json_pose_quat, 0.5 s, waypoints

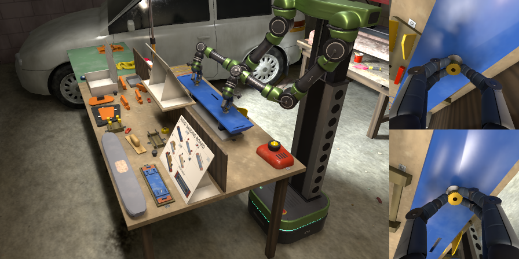R 441 -641 145, -3 -6 -100, -84 -54 6, 18, tips 0 -18 145, 12 16 146, -12 18 146. L 441 -205 144, 2 -12 -99, 85 53 -4, 17, tips 0 18 145, 12 -15 147, -12 -16 147. Base. Camera 1340 1360 1154, -34 -77 -54, -91 41 -1
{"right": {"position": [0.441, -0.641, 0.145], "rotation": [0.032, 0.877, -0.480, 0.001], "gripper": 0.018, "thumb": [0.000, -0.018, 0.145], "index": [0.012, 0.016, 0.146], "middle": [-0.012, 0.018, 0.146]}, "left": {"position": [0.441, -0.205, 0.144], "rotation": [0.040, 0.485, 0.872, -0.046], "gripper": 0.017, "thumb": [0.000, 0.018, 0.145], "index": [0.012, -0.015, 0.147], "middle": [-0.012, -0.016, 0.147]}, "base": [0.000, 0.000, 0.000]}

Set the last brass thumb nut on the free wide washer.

{"right": {"position": [0.440, -0.643, 0.144], "rotation": [0.035, 0.657, -0.753, -0.009], "gripper": 0.003, "thumb": [0.000, -0.010, 0.142], "index": [0.012, 0.009, 0.144], "middle": [-0.012, 0.007, 0.142]}, "left": {"position": [0.441, -0.204, 0.143], "rotation": [0.021, 0.757, 0.651, -0.056], "gripper": 0.002, "thumb": [0.000, 0.007, 0.141], "index": [0.012, -0.007, 0.144], "middle": [-0.012, -0.006, 0.143]}}
